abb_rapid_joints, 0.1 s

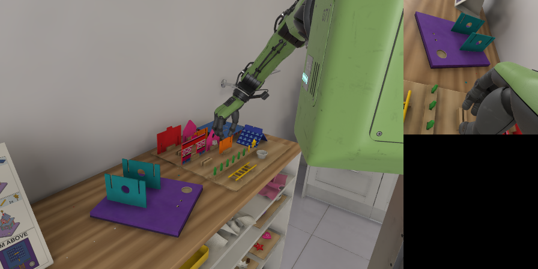R joints -59 86 54 52 56, 244 -643 1021, 1 -7 -100, 84 55 -3, 17, tips 15 31 124, 24 63 125, 6 63 125, -10 40 66. Torso joints 901. Base. Camera 211 351 1439, 11 -91 -39, -99 -13 3
MoveAbsJ [-59.1,86.2,53.7,52.4,56.2], vmax, fine, tool0;
g_MoveTo 17.4;
Set_thumb [15.1,30.6,124.1];
Set_index [23.6,63.1,125.2];
Set_middle [6.1,63.0,124.7];
Set_ring [-9.9,40.5,65.9];
Set_torso [901.0];
Set_base [0.0,0.0,0.0];

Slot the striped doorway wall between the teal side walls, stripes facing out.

MoveAbsJ [-58.8,87.5,55.8,45.5,64.7], vmax, fine, tool0;
g_MoveTo 17.5;
Set_thumb [15.2,30.5,124.2];
Set_index [23.6,62.4,125.2];
Set_middle [6.1,62.4,124.7];
Set_ring [-9.9,41.0,65.5];
